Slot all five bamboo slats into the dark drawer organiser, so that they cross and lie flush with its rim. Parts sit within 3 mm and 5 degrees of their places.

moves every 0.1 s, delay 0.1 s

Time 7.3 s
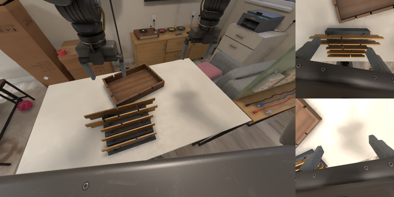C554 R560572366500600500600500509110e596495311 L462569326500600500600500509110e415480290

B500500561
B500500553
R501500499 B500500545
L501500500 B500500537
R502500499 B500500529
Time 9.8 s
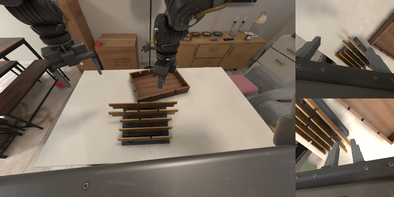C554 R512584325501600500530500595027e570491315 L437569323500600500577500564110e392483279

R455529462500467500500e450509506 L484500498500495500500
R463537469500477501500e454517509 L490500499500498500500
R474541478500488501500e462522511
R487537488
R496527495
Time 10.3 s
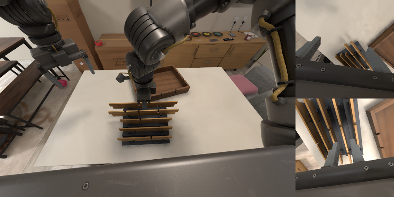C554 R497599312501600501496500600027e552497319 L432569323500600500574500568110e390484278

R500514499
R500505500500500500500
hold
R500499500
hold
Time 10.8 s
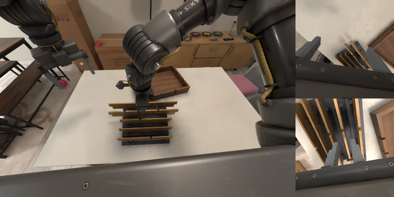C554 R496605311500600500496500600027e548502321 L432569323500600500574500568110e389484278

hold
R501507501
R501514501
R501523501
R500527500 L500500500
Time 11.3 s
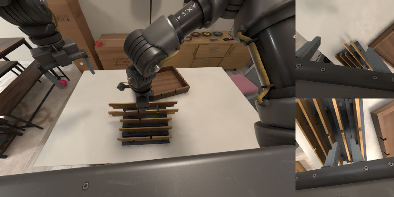C554 R496609312500600500496500600027e547505323 L432569323500600500574500568110e389484278

R500524500
R500517500
R500508500
hold
hold
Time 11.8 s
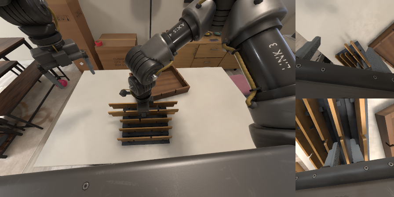C554 R496617311500600500496500600027e545511326 L432569322500600500574500568110e389484277

hold
R500500500500500500473
hold
hold
hold
hold
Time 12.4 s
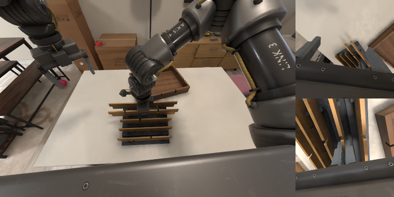C554 R496617311500600500496500600005e545511326 L432569322500600500574500568110e389484277

hold
R501495500e500493496
R501486500
R501471502
R502456506
R509451517500499500500
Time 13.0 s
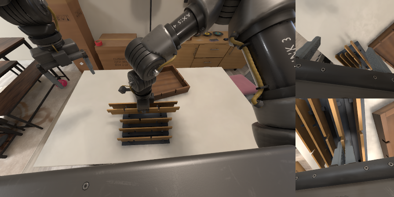C554 R496609312500600500496500600005e546507324 L432569322500600500574500568110e389484277

R517457533500497500500
R524474547500494500500e532486495
R528493556500492500500e526498501
R529507559500491500500e521508507
R529515559500491500500e516515510
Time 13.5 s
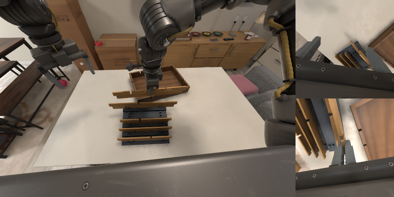C554 R507596334500600500486500599005e562498321 L432569322500600500574500568110e389484277

R529520557501490500500
R528522556501490500500
R526522553501492500500e508528516
R523523547501494500500e505530516
R517522534e506529514
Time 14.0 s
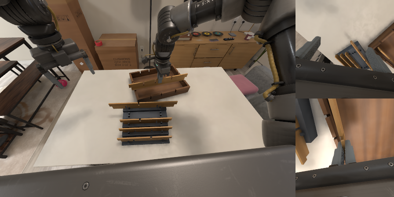C554 R520606360500600499471501596005e567510327 L432569322500600500574500568110e389484277

R510519520501498499500e503523510
R504513509
R501507502
hold
hold
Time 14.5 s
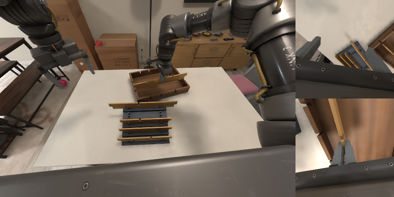C554 R523612366501600500470500595005e568516330 L432569322500600500574500568110e389484277

hold
R500502501
R499506501
R499512500
R499516500
R500519500
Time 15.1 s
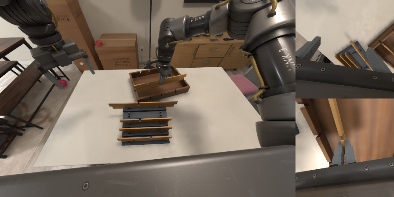C554 R523616366501600500470500595005e567519331 L432569322500600500574500568110e389484277

R501520500
R501519500
R500518500
R500515500e502515504
R500511500e504515504
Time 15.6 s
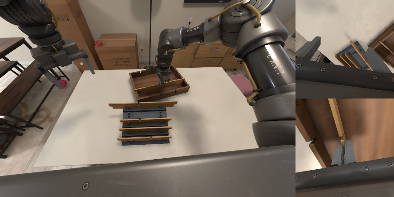C554 R523625366501600500470500595005e567526334 L432569322500600500574500568110e389484277

R500506500
hold
hold
hold
R500501499500501500525
R500498499
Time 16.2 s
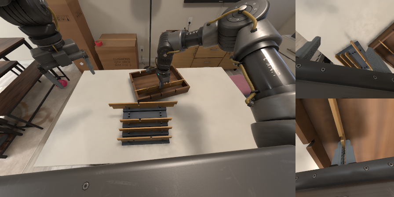C554 R523627366501600500470500595005e568529334 L432569323500600500574500568110e389484278

R500490500
R499478498
R496463489
R491454477500502500500
R486456461500504500500e505467488
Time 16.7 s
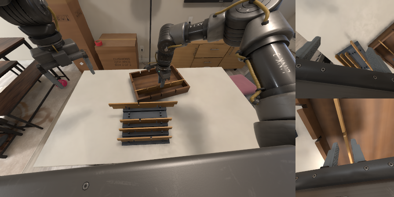C554 R522614362500600501471500596030e570520332 L432569322500600500574500568110e389484277

R481466448499507500500e503472489
R478478439499508500500e498479491
R476485437499508500500
R475489434499508500500
R475490434499509500500
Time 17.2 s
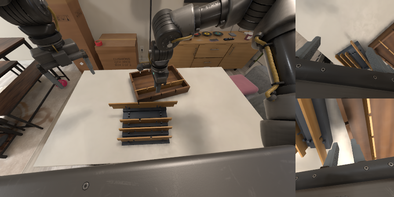C554 R512603338500600501482499598030e569511328 L432569322500600500574500568110e389484277

R476493434499509500500e474490495
R476497434499508500500e467491494
R478505441499506500500
R481513450499504500500
R488518468
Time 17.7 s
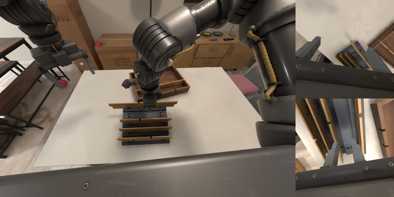C554 R501603306501600501495499600030e553508326 L432569323500600500574500568110e390484278

R494518484
R499512495
hold
hold
R500500500
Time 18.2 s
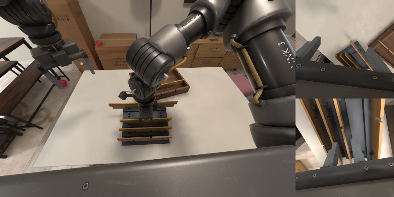C554 R499608301500600500496500600030e548511326 L432569322500600500574500568110e389484277

hold
R500504501
R500510501
R500519500
R500525500
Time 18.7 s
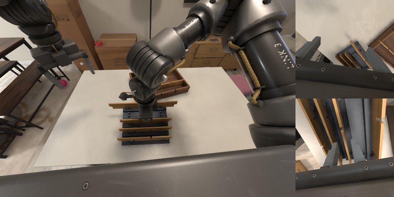C554 R499611302500600500496500600030e547515328 L432569322500600500574500568110e389484277

R500526500
R500521500
R500513500
R500506500
hold
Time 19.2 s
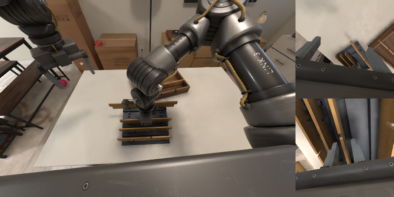C554 R499620302501600500496500600030e545522330 L432569322500600500574500568110e389484277

hold
hold
R500499500501500500470
hold
R500500499500500500500
hold
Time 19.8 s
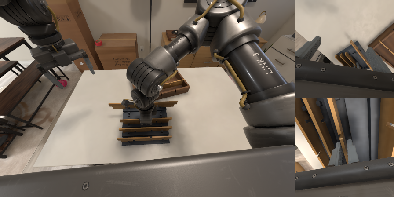C554 R499620302500600501495499600005e544522330 L432569322500600500574500568110e389484277

hold
hold
R500495500e501492498
R500486500
R500470503500502500500
R500455507500505500500
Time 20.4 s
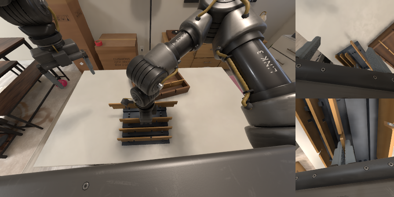C554 R499615302500600500496500600005e546517328 L432569322500600500574500568110e389484277

R500448519500513500500
R499452534500522500500
R498465550500531500500
R497480560500535500500e513494498
R497494565500537500500e505504502
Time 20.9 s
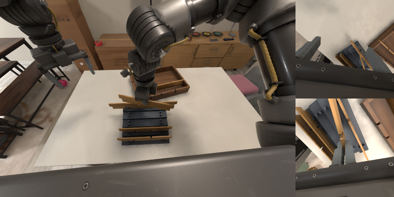C554 R498595320500600499535500594005e556506325 L432569323500600500574500568110e389484278

R497502566501537500500e498511505
R497507566501538500500e492516508
R498509566501538500500e486518508
R498512566501537500500
R498517564501534500500
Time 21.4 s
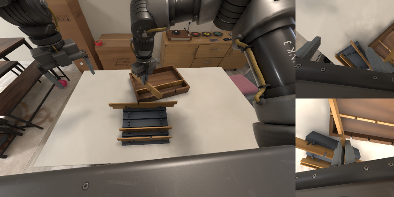C554 R497598352500600499584501555005e552513328 L432569322500600500574500568110e389484278

R497523559501527500500
R498530548501517500500
R499531533502508499500
R499527517
R499518506
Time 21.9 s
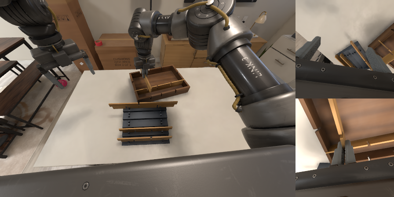C554 R496609372500600499595500530005e542525330 L432569322500600500574500568110e390484277

R499509500
hold
hold
hold
R501503499
R501507498499500500500
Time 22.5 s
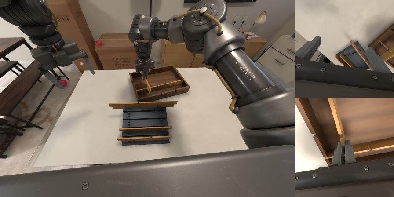C554 R496613372500600500595500530005e540529331 L432569322500600500574500568110e389484277

R501512499
R501516499
R500519500
R500520500
R500519500e500508501
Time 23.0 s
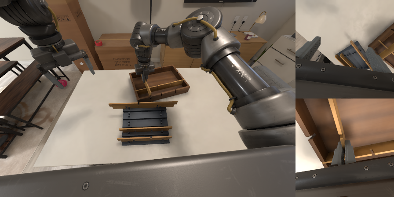C554 R496620372500600499595500530005e540533332 L432569322500600500574500568110e389484277

R500518500e499508501
R500515499
R500511500
R500506500
hold
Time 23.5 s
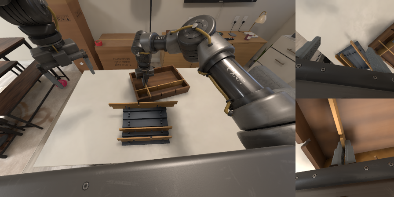C554 R496627372500600500595500530005e540537332 L432569323500600500574500568110e389484277

hold
hold
R500502499500500500524
R500499499
R500490499
R500477499
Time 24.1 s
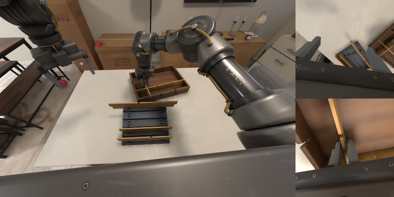C554 R496627372500600500595500530028e540536332 L432569322500600500574500568110e389484277

R500460495500498500500
R501448488500495500500
R500445472500487500500
R501455454500479500500e526457492
R501471440500472500500e529463492
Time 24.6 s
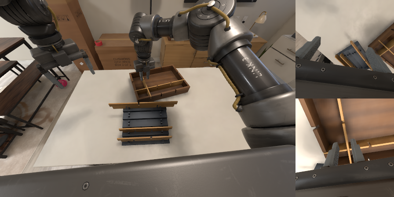C554 R496608367500600500593500537029e544524330 L432569322500600500574500568110e389484277

R502484433499469500500e525473493
R501496430499468500500e518484496
R501502430499467500500e511489497
R501506429499467500500e504492497
R501506429499468500500e496494496
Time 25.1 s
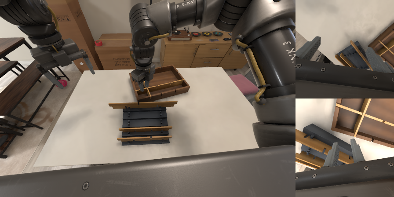C554 R497601333500600501559499581029e555510327 L432569322500600500574500568110e389484277

R501506429499468500500e488495495
R501507429499468500500e482495495
R501510429499469500500
R501513430499472499500
R501519437499480499500
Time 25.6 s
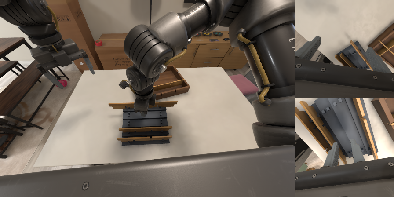C554 R497604302500600501515499599029e549508325 L432569323500600500574500568110e389484277

R500523450499489500500
R500524468
R500520484499499500500
R501513495
hold
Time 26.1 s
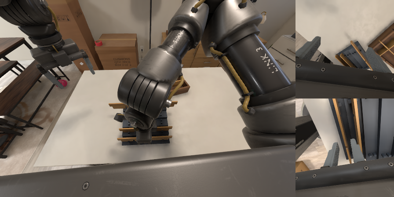C554 R498613281500600500496500600029e532514323 L432569323500600500574500568110e390484278

hold
hold
R500506501
R500514501
R500524501
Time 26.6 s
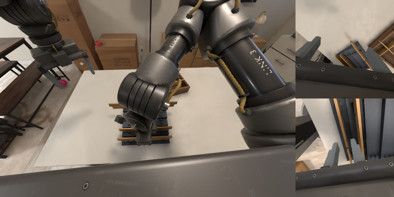C554 R498615281500600500496500600029e531516323 L432569323500600500574500568110e389484278

R500527501e489522503
R500525500
R500517500
R500509500
R501503500
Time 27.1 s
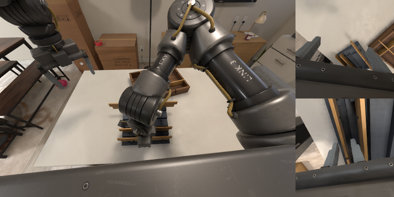C554 R498627281500600500496500600029e527527325 L432569322500600500574500568110e389484277

hold
hold
hold
R500500500500500500471
hold
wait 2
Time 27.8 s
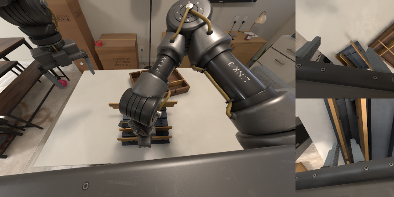C554 R498627281500600500496500600021e526527325 L432569322500600500574500568110e389484277

hold
hold
R500494500
R500484500
R501469502500499500500
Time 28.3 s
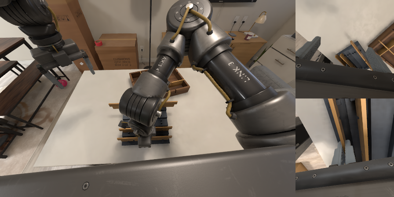C554 R498626282500600500496500600005e527524325 L432569322500600500574500568110e389484277

R502454506500497500500
R507446517500491500500
R512446532500483500500
R518457546500475500500
R522470556500469500500e563485503
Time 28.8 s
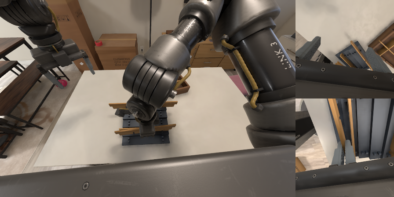C554 R500606288500600500484500599005e542509324 L432569323500600500574500568110e390484278

R524482562500465500500e558494504
R524490565500463500500e550500503
R524494565501462500500
R525496566501462500500
R525496566501463500500
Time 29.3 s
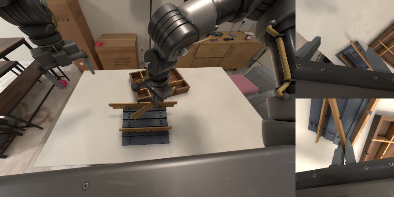C554 R512596320500600499428500570005e572506325 L432569322500600500574500568110e389484277

R525497565501463500500e518501498
R524497565501463500500e510499498
R524497565501463500500e503498498
R524498566501463500500
R525500566502463500500
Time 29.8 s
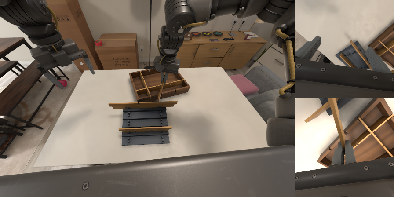C554 R523594348500600499402500522005e578506325 L432569322500600500574500568110e389484277

R524506565502467500500
R523515564502474500500
R519528554501483499500e478531516
R514538539501491499500e485539518
R508541523501496499500e492539516
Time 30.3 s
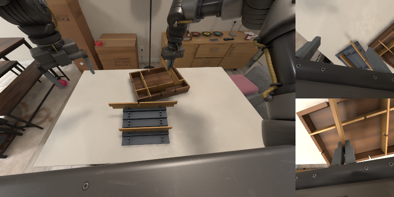C554 R534599379499600499404499474005e570513329 L432569322500600500574500568110e389484277

R504533510
R500521503
hold
hold
hold
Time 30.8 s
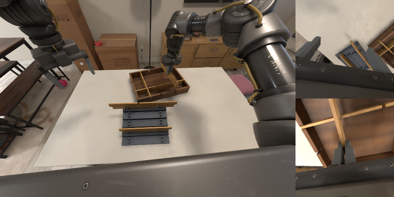C554 R537613385500600500405500470005e568525333 L432569322500600500574500568110e389484277

hold
R500504500
R500507501
R499512501
R500516501
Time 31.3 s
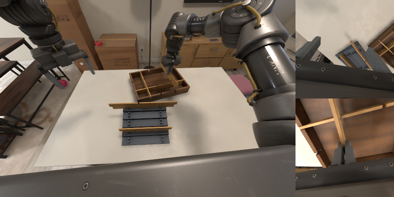C554 R537614385500600500405500470005e568526334 L432569322500600500574500568110e389484278

R500519500
R500520500
R500519499
R500518499
R500515500
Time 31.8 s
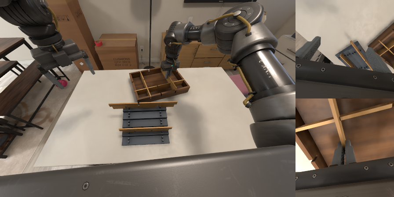C554 R536623385500600500405500470005e568532335 L432569322500600500574500568110e389484277

R500512500
R500506500
hold
hold
hold
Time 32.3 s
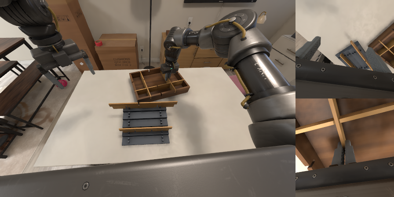C554 R536627385500600500405500470005e568535336 L432569323500600500574500568110e389484278

R500502499500500500525
R500499499
R500491499
R500476499
R496459493500504500500
R490448485500511500500
